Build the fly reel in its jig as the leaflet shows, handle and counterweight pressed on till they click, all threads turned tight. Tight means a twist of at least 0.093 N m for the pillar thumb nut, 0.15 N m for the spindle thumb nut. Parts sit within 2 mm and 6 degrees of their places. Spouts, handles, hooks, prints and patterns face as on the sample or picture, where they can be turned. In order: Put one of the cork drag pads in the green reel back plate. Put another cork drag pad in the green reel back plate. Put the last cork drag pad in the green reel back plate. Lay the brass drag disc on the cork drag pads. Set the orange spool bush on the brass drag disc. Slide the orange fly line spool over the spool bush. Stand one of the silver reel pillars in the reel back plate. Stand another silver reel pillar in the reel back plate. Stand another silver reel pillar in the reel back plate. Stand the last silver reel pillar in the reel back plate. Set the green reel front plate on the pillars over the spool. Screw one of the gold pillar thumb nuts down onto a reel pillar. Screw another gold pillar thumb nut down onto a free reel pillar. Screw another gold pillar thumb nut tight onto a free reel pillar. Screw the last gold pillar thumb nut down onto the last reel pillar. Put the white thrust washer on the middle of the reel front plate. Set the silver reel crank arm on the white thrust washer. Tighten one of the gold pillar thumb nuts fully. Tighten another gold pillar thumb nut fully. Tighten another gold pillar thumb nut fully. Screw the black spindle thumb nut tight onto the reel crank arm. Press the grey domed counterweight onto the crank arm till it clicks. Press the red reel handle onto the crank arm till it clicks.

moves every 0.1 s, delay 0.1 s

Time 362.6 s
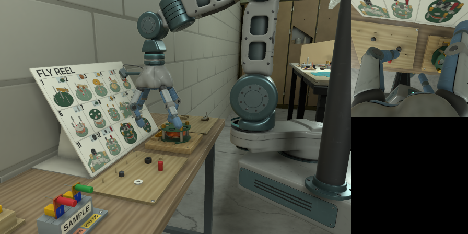C515 R485551432500600500581500558070t500457657i624500639m500546657r376500638e551463414

R491503457500483500500t500512500m500488500
R491506458499484500500t500512500m500488500
R492509460499485500500t500512500m500488500
R492511464499485500500t500505500m500488500
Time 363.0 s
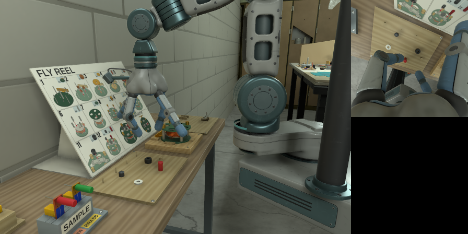C515 R481553414501600500565499576041t500472658i624500639m500532658r376500638e548464410

R493513468500487500500t500505500m500493500
R494516472500489501500t500503500m500495500
R495520476499491501500t500504499m500496498
R497521482499493500500t500510495i498500502m500485493r503500502
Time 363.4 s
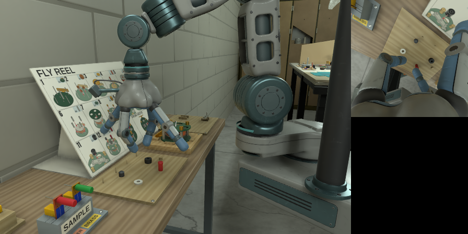C515 R478559401500600501549499587026t500478658i624500639m500523658r376500638e542464406

R498518490500496500500t500503498i500500499m500495498r501500500
R499512496t500507497i498500502m500489496r503500503
Rt500508496i495500505m500487493r506500505
Rt500509496i493500506m500487493r507500505
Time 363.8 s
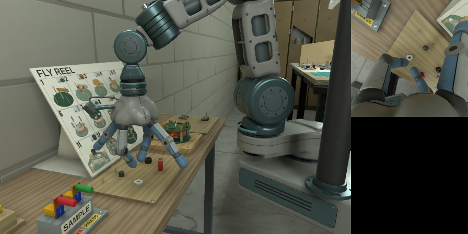C515 R477566397500600501545499589009t500485654i623500640m500513653r378500640e539465405

Rt500492504i502500498m500510505r497500497
hold
R500504501i506500495
R501510501
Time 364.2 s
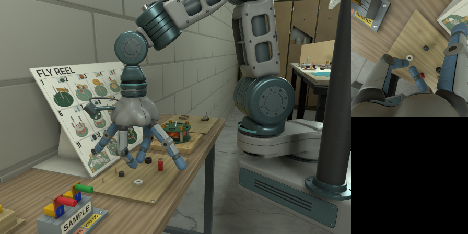C515 R477566397500600500545500589016t500481657i622500640m500517656r378500640e539465405

R501516501
R501521500
R501521500
R500515500
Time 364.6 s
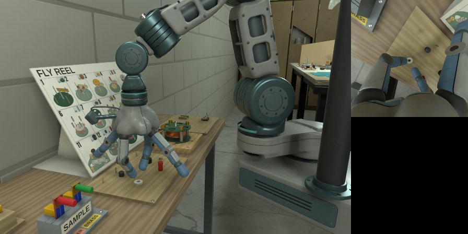C515 R477573397501600500545499589021t500480657i624500638m500520657r376500638e534466404

R500507500
hold
R501501501
hold
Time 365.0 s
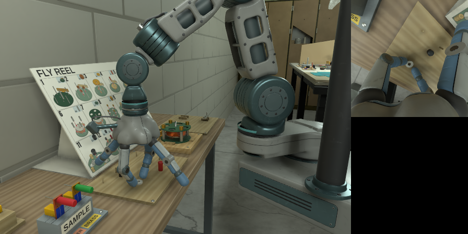C515 R477576397500600500545500589022t500479657i624500638m500520657r376500638e533466404

R500500500
Rt500505500m500496500
hold
Rt500505500m500496500
